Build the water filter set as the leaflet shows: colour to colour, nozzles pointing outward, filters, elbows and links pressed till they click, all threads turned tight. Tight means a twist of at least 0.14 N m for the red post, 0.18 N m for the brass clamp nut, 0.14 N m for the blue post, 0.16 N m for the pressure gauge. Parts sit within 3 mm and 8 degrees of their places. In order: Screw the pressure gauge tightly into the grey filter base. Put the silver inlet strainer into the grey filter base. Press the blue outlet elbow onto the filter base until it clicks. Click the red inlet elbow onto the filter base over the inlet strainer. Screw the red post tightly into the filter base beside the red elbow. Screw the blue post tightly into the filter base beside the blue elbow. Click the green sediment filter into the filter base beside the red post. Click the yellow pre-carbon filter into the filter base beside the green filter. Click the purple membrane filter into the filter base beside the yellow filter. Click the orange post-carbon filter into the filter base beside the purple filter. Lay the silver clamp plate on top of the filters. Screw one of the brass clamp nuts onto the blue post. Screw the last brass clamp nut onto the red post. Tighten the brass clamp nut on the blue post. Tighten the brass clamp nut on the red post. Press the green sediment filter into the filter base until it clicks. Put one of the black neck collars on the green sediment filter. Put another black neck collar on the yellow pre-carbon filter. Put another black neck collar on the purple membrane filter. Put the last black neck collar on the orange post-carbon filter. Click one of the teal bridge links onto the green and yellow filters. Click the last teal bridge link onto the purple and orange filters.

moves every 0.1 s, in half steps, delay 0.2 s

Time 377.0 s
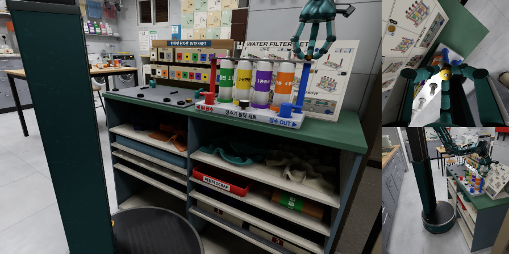C521 R591501422500600499461499408028t500478651i519511651m480512652e519450405

R500498502502394502500t500503501i498499501
R500498502502440502500t500504498i496497498m505497497
Rt500512494i486492492m516491491
Rt500515492i481489488m521488487
Rt500512494i484491491m518489490
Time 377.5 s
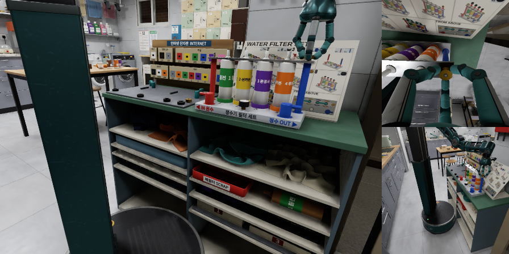C521 R591501422499600500550500414025t500480652i518510652m481511653e535435405

R502498500500518498500t500512494i483490490m519489489
R502498498498564498500
R502498498498604500500t500514493i480488488m522487487
R502498498500622500500t500517491i477487486m525486485
R500498498500626498500t500519489i475486483m527485482
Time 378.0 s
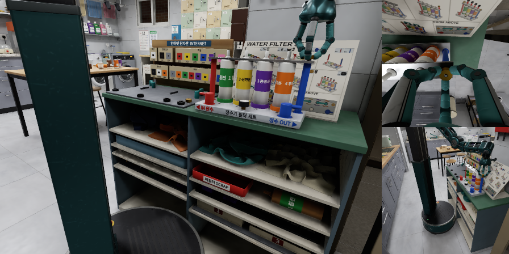C521 R591502422500600499534499406021t500482651i516509651m483510652e531439405

R500498500500626498500
R500498500500624498500t500511494i484491491m517490491
R498498500500624498500t500502500i497498499m503498499
R500496502500586498500t500499500i501500500m499500500
R500498502500496500500t500499500i501501500m499501500
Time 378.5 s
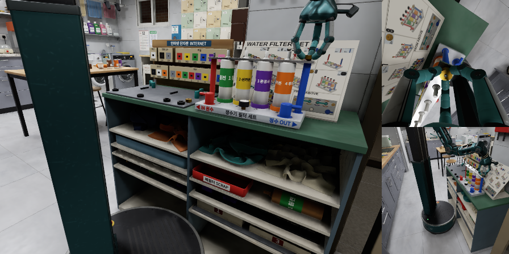C521 R592502422499600499431499428021t500483651i516509651m483510652e515453406

R498500500500416500500t500498499i501501499m498501499
R500502498500380500500t500497500i501500499m498501500
R502502500500374500500t500497500i502501500m497502500
R502500500502376500500i501501500m498501500
R500500500502376502500t500502501i498499501m503498500
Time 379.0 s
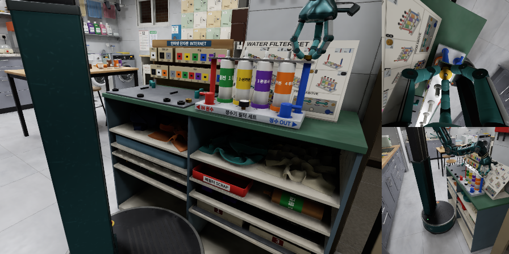C521 R591501422500600499441499419027t500479651i519511651m481511652e516452405

R500498500500376500500t500502501i498499501m503498500
R500498502502394500500t500502501i498499501
R500498502502440502500t500501499i498499499m502499499
R502498500500500500500t500510495i487493493m514492493
R502500500498564500500t500518491i478487486m523486486
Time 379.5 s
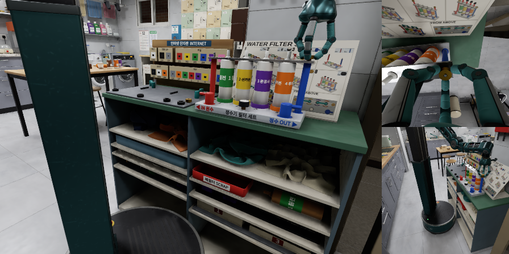C521 R591501422500600500544500410026t500479652i519511652m481511652e533437405

R500500500498606500500t500514493i483490490m520489488
R500498500500622498500t500515492i482490489m521488487
R500498500500624498500t500517491i479488487m524486485
R500498500500624498500t500519490i476486485m526485483
R500498500500624498500t500512495i485491492m516490491
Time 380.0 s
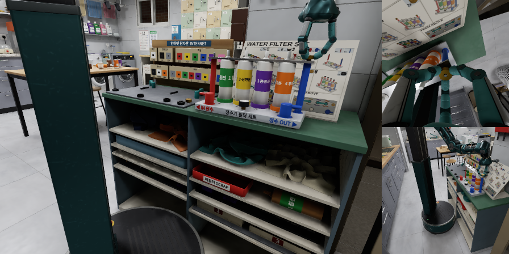C521 R591501422499600499490499400021t500482651i516509650m483510651e524446404

R498498502500624498500t500502499i497498499m503498499
R500498502500586498500t500499500i501500500m499500500
R500500502500494500500t500498500i501501500m499501500
R498502502500416502500t500498500i501501499m498501500
R500502500500382502500t500498500m498501500
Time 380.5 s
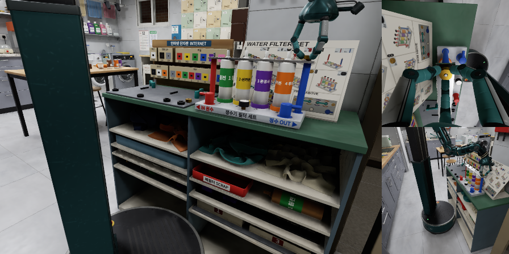C521 R592501422500600500410500457024t500481651i517510652m482511652e511455408

R502500500502376500500
R502500500502374500500
R502500500502376500500t500502502i499500502m503498501
R502498500500376500500
R500498502502394500500t500502501i498499501
